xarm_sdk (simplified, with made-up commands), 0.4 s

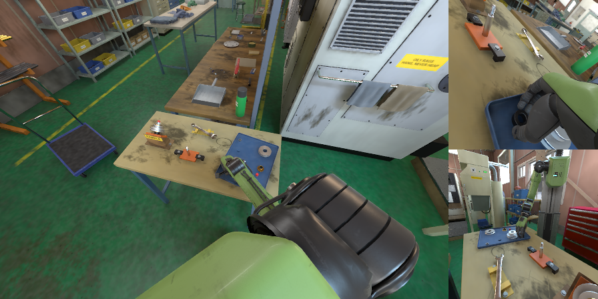R 452 -261 870, 0 0 -100, 96 -30 0, 30, tips 15 25 125, 23 70 125, 6 70 125, -10 40 66. Base. Head -32 54. Camera 112 -39 1614, 50 -31 -80, -53 -85 0
arm.set_servo_cartesian([452.5, -261.2, 870.3, -179.9, -0.1, 72.8])
arm.set_gripper_position(267)
arm.move_thumb(15.2, 25.1, 124.6)
arm.move_index(23.5, 70.3, 125.1)
arm.move_middle(5.9, 70.3, 124.9)
arm.move_ring(-10.1, 40.3, 66.3)
base.move(0.0, 0.0, 0.0)
head.move(-32.0, 53.6)

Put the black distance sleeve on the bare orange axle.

arm.set_servo_cartesian([452.5, -261.3, 870.3, -179.9, -0.1, 72.8])
arm.set_gripper_position(108)
arm.move_thumb(15.2, 28.9, 123.8)
arm.move_index(23.5, 64.6, 125.2)
arm.move_middle(5.9, 67.5, 125.0)
arm.move_ring(-10.3, 40.3, 66.7)
base.move(-0.1, 0.0, 0.0)
